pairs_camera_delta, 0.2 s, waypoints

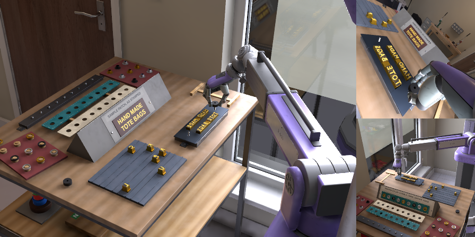R 141 -60 1843, -2 83 55, -99 -8 9, 20, tips 15 28 121, 24 63 122, 6 64 122, -8 29 64, -17 31 56. Base. Camera 1021, 1 -83 -55

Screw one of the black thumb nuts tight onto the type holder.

position x=+0 y=+8 z=+5 rotation rx=-0.1 ry=+0.1 rz=-0.1 grip=-15 thumb thumb_x=+0 thumb_y=+13 thumb_z=-4 index index_x=-1 index_y=-5 index_z=-2 middle middle_x=+0 middle_y=-7 middle_z=-2 ring ring_x=+0 ring_y=+0 ring_z=-2 little little_x=+1 little_y=+0 little_z=+1 | base forward=+0 left=+0 turn_left=+0.0
